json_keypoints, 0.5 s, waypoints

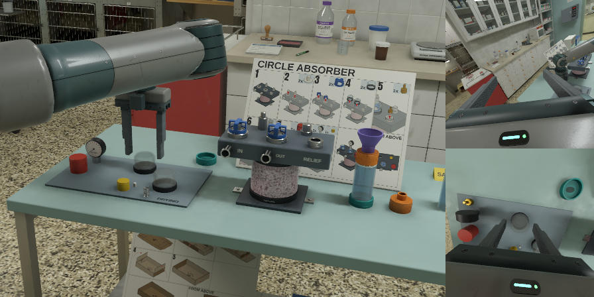R 690 -145 58, 0 -1 -100, 16 -99 0, 74. L 601 183 443, 83 -52 -20, -55 -82 -17, 128. Base. Camera -390 -825 575, 85 37 -37, 41 -91 3
{"right": {"points": [689.9, -144.7, 177.7, 682.2, -98.8, 57.5, 697.0, -191.9, 57.9]}, "left": {"points": [501.5, 245.1, 466.8, 560.9, 122.7, 429.9, 642.0, 243.9, 455.1]}, "base": [0.0, 0.0, 0.000]}

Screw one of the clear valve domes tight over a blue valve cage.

{"right": {"points": [689.6, -145.0, 141.3, 682.1, -99.2, 21.1, 696.9, -192.3, 21.6]}, "left": {"points": [501.6, 245.1, 466.9, 560.9, 122.7, 429.8, 642.0, 243.9, 455.2]}, "base": [-0.1, 0.0, 0.000]}
